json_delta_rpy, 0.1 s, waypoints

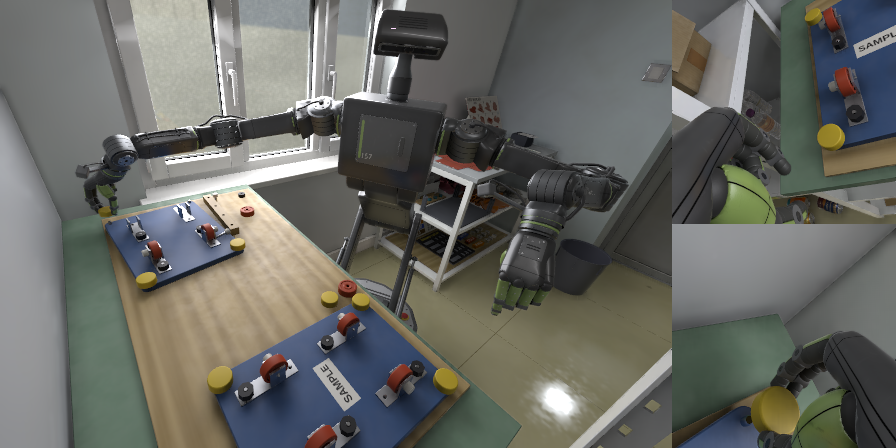R 469 -732 70, 0 0 -100, 11 -99 0, 33, tips 15 22 124, 24 70 125, 7 70 125, -10 43 56, -22 42 51. L 477 332 176, 0 0 -100, -99 17 0, 14, tips 15 -26 124, 15 -67 125, 6 -43 74, -9 -40 66, -21 -39 59. Base. Camera 972 176 565, -81 -28 -52, -37 93 8

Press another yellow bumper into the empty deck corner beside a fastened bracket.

{"right": {"position": {"x": 3.0, "y": 4.6, "z": -3.7}, "rotation": {"roll": 0.0, "pitch": -0.3, "yaw": 0.6}, "grip": 0.19, "thumb": {"thumb_x": 5.3, "thumb_y": 42.3, "thumb_z": -18.1}, "index": {"index_x": -3.3, "index_y": -22.5, "index_z": -8.0}, "middle": {"middle_x": -1.4, "middle_y": -21.3, "middle_z": -9.4}, "ring": {"ring_x": -0.3, "ring_y": -0.6, "ring_z": 0.1}, "little": {"little_x": 0.6, "little_y": -0.7, "little_z": 0.3}}, "left": {"position": {"x": 0.1, "y": -0.1, "z": 0.0}, "rotation": {"roll": -0.4, "pitch": -0.2, "yaw": 0.3}, "thumb": {"thumb_x": -0.7, "thumb_y": 0.2, "thumb_z": -0.1}, "index": {"index_x": -0.7, "index_y": -1.2, "index_z": -0.4}, "middle": {"middle_x": -0.1, "middle_y": -0.1, "middle_z": 0.1}, "ring": {"ring_x": 0.0, "ring_y": 0.0, "ring_z": 0.1}, "little": {"little_x": -0.2, "little_y": 0.0, "little_z": 0.9}}, "base": {"forward": 0.0, "left": -0.1, "turn_left": 0.0}}
